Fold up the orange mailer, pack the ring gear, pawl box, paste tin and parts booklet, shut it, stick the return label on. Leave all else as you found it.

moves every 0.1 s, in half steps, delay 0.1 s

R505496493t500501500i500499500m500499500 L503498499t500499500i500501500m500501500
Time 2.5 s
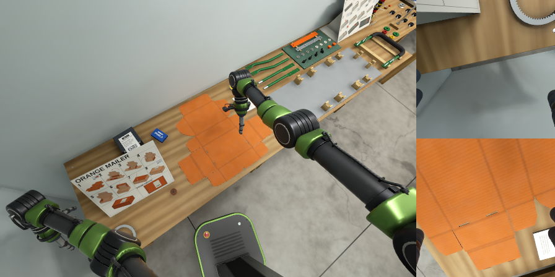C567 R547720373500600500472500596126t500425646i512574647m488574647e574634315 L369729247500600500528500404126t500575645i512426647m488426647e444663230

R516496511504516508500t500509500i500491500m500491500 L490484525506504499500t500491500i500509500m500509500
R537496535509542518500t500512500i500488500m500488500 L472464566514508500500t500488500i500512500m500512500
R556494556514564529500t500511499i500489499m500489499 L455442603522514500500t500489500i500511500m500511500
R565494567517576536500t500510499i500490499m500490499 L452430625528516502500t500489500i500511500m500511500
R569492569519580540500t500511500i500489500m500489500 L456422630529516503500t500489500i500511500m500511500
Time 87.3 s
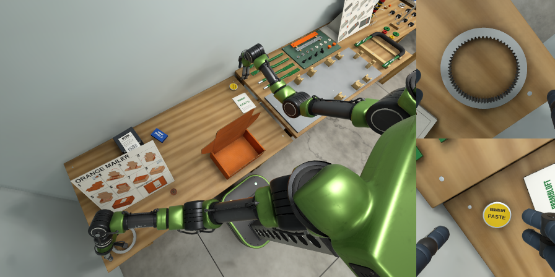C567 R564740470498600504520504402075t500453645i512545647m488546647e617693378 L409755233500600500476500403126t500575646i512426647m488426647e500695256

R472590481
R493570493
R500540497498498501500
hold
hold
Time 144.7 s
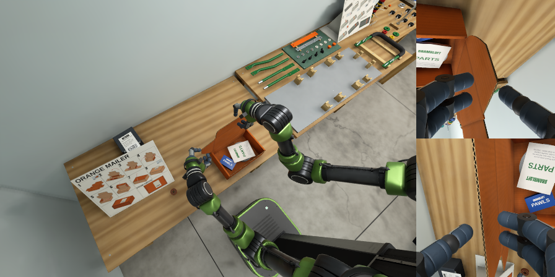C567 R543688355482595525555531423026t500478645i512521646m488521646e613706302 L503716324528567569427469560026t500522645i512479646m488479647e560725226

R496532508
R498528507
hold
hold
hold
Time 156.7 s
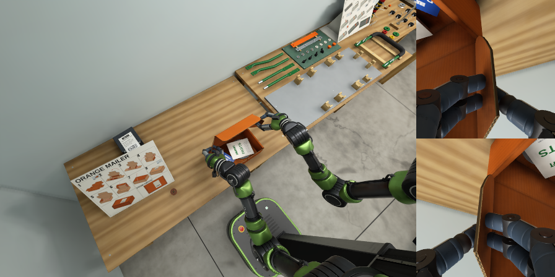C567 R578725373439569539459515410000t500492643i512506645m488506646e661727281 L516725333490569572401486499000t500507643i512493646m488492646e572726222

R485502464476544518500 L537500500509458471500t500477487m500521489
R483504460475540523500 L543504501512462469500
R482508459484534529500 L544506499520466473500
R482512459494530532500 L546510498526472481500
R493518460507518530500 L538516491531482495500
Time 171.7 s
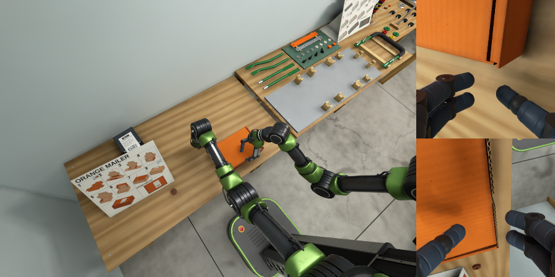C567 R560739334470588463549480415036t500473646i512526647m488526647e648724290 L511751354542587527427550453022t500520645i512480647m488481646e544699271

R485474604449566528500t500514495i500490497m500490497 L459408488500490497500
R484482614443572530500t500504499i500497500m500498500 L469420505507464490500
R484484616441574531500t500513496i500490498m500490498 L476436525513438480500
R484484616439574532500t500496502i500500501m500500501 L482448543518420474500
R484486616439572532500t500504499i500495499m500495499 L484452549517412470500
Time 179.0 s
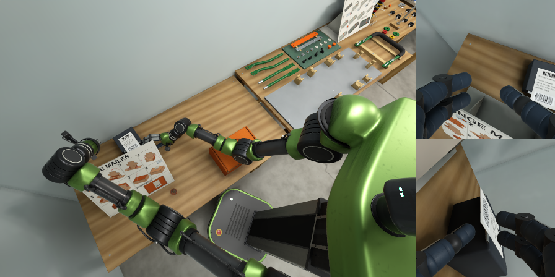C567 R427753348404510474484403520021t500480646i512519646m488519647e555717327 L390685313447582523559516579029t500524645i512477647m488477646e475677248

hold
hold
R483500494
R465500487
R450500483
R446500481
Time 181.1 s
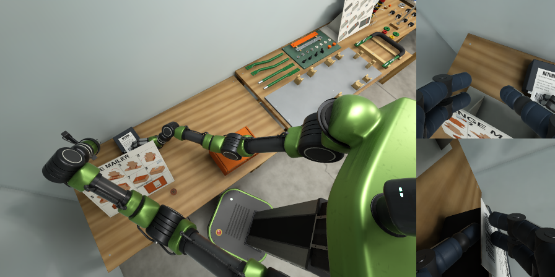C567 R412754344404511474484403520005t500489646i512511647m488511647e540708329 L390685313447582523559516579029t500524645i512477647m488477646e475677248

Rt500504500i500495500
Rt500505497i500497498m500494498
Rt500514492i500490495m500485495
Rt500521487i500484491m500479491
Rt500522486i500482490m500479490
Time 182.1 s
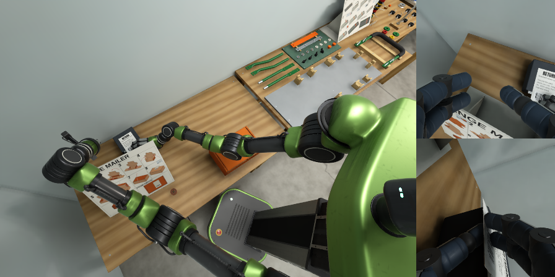C567 R412754344404510475484403520000t500496644i512506645m488510646e540708329 L390685313447582523559516579029t500524645i512477647m488477646e475677248

R502458504475508509500
R501454506476506502500
R499452506479504496500
R495452509483502492500
R493452511487500491500
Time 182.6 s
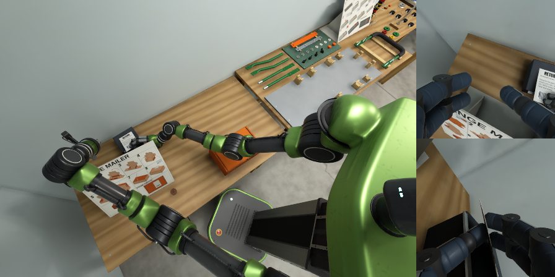C567 R411747345403503478489407536000t500496643i512506646m488508646e542709330 L390685313447582523559516579029t500524645i512477647m488477646e475677248

R491454511491500493500
R491454513493500495500
R491456511496500498500
R493456511500500502500
R497456512504500504500
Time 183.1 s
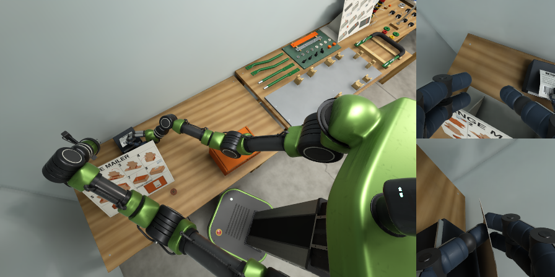C567 R409738347403507478484411542000t500496643i512506646m488508646e540707332 L390685313448582523559516579029t500524645i512477647m488477646e475677248

R506456518507500505500t500521487
R523460526505500508500
R548470537505500508500
R575478543503500508500
R593480541501500510500
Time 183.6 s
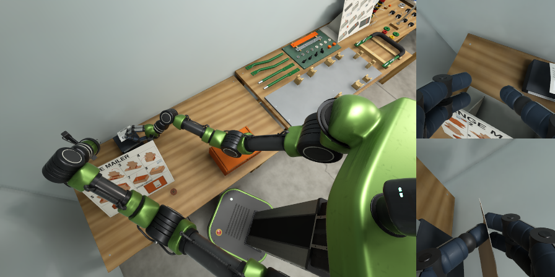C567 R411730352403504478488409540000t500496643i512506646m488508646e542708333 L390685313448582523559516579029t500524645i512477647m488477646e475677248

R607478521501500510500
R620474496501500512500
R630472473501500514500
R637472460502502516500
R638470452502502516500
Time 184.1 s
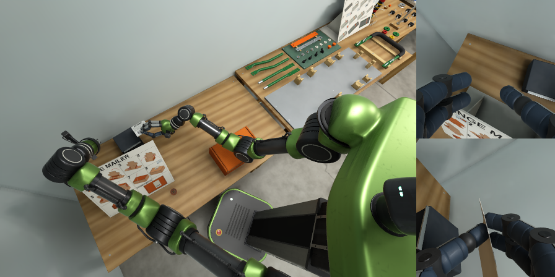C567 R430726356402499478493408539000t500496643i512506646m488508646e560719328 L390685313448582523559516579029t500524645i512477647m488477646e475677248

R638470452502502516500
R612474459501500512500
R572484473
hold
hold
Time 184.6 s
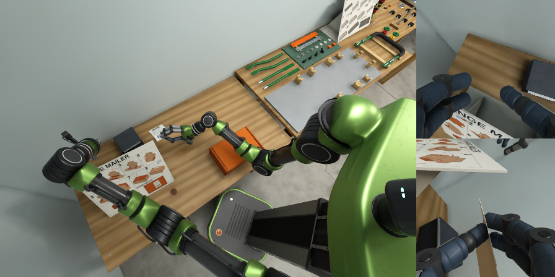C567 R456720348403490480502407538000t500496643i512506646m488508646e581726316 L390685313448582523559516579029t500524645i512477647m488477646e475677248

hold
hold
R504498498500500502500i500479488m500479488
B494497497
B484493491
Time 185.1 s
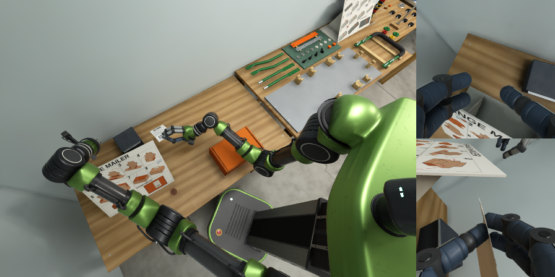C567 R458720347403489479503407538000t500496643i512506646m488508646e582726315 L390685313448582523559516579029t500524645i512477647m488477646e475677248

R506496499 B472488483
B462484477
B453480472
B446477468
B441475465
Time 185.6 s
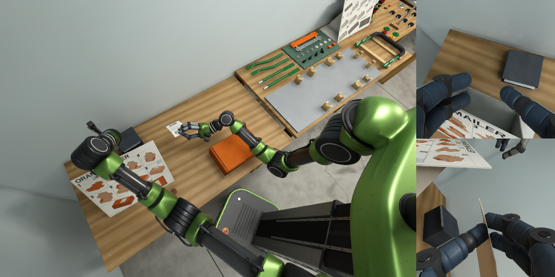C567 R482720354402488486506407537000t500496643i512506646m488508646e604726314 L411685325449582526564516575029t500524645i512477647m488477646e492677255

B439475464
B439475464
Rt500520488 B441476465
B446477468
B453480471
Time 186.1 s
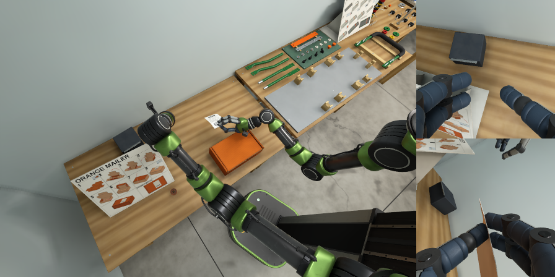C567 R531720365401488498511407536000t500496643i512506645m488508646e646726310 L457685345453582532573516567029t500524645i512477647m488477646e528677265

B461484476
B471488483
B483492490
R495500498
hold
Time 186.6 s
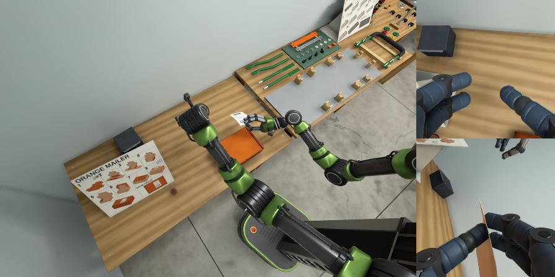C567 R559719368401488506513407535000t500496643i512506645m488508645e670726305 L484685354455582536578516561029t500524645i512477647m488477646e549677269

hold
hold
hold
hold
hold
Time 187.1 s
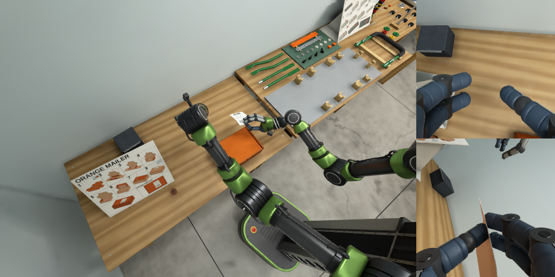C567 R559720369401488506513407535000t500496643i512506645m488508645e670726305 L484685355456582536578516561029t500524645i512477647m488477646e549677269

hold
hold
hold
hold
hold
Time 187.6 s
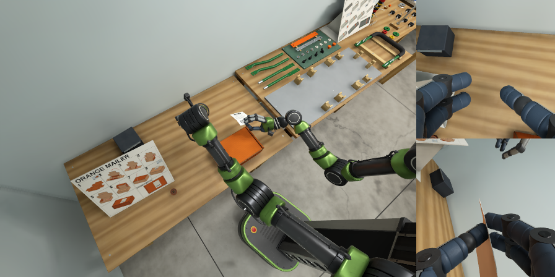C567 R560720369401488506513407535000t500496643i512506645m488508645e670726305 L484685355456582536578516561029t500524645i512477647m488477646e549677269

R512512476500496496500 L533528496493500492500
R520528452501490491500 L561560496485502482500
R527536432501486487500 L587588496480502476500
R526534423504484488500 L594594493478502472500
R519524417504480488500 L597594494478502472500
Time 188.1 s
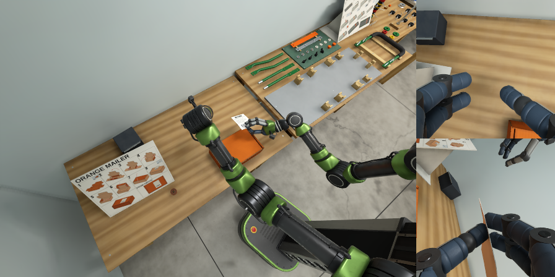C567 R562723363400492502508407536000t500496643i512506645m488508645e673727302 L492693354462587531579514559029t500524645i512477647m488477646e552680270

R507518414503478490500 L595594491476502471500
R489518416498476490500 L598596492476504471500
R475524426496478489500t500519489i500478487m500478488 L597594490476502473500
R478520449496484491500 L599596489478502472500
L598592487479502474500
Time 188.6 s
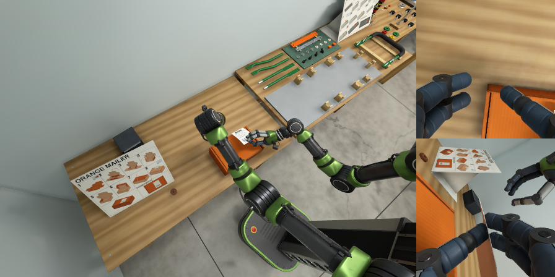C567 R562728346401500488496407535000t500496643i512506645m488508645e676727297 L512713353481597516582507556029t500524645i512477647m488477646e559687270

R497502488499496498500 L599594485478502472500
L593586485479502474500
L568562488
L538532494492500490500
hold
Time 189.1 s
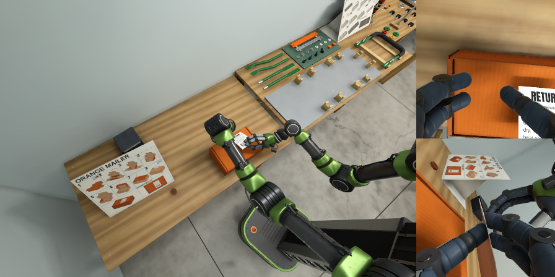C567 R561730343401502484492407536000t500496644i512506645m488508645e675727298 L530730350497600503584501555029t500524645i512477647m488477646e566692270

hold
hold
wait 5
R501516497
R501532497
R501542497
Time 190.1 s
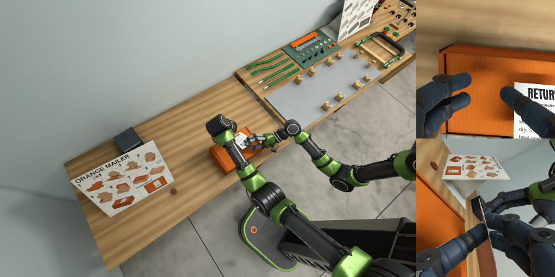C567 R561730343401502484492407536000t500496644i512506645m488508645e675727298 L533733350500600500584500555029t500524645i512477647m488477646e566693270

R501538497 L506500498
R503530497494500496500 L527506504
R503522497488500492500 L553512509
R505516496480500486500 L573518517
R504512494476500482500 L580520518
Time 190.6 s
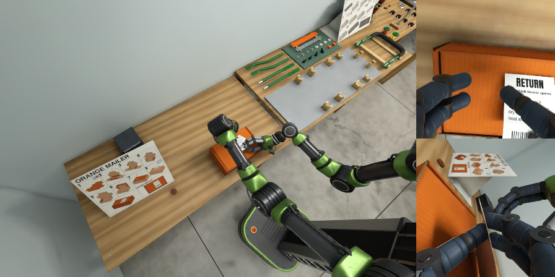C567 R561738343401503484491408539000t500496644i512506645m488508645e676727297 L536734351500600500584500555029t500524645i512477647m488477646e568694270

R504512494470500479500 L579526516
R502510495470500477500 L572530513
R502510495467498476500 L551540504
R502510495467498476500 L532546498
R502510495468498478500 L514546492
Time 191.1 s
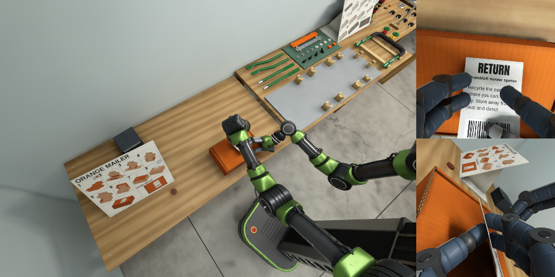C567 R562741342402512483480418554000t500496644i512506645m488508645e673727300 L550738354500600500584500555029t500524645i512477647m488477646e576699269

R502510495470500479500 L506540493
R502506495479500485500 L503532497
Rt500519490m500478487 L500528500
L496520506
L493518509m500499501
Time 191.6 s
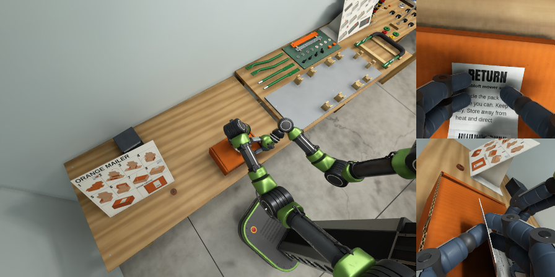C567 R562743341405522478469435569000t500496644i512506645m488508645e670726304 L552747354500600500584500555029t500524645i512477647m488478646e578701268

L493524509
L494530507t500502501m500499501
L496532501m500498501
hold
Lt500504502i500498502
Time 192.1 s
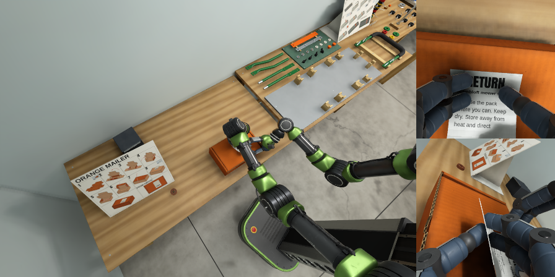C567 R562743341405523479469435570000t500495644i512506645m488508646e669726304 L552747356500600501584500555027t500522644i512478645m488478646e577699269

Lm500498502
hold
Lt500505502m500497502
R498502501500500500500 Li500497503
Lt500505503
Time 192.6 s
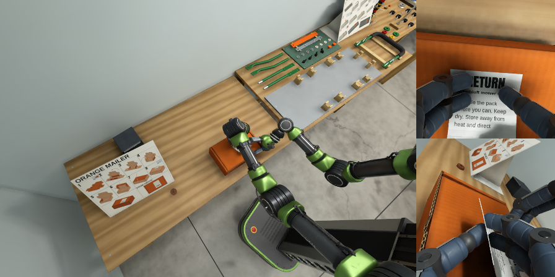C567 R562743341405523479469435570000t500495644i512506645m488508646e669726304 L552747356500600501584500555027t500522645i512478646m488478646e576699269

Lt500506503m500496502
R498500501 Li500496503m500496502
R499502503
Lt500507502i500495503m500495502
hold
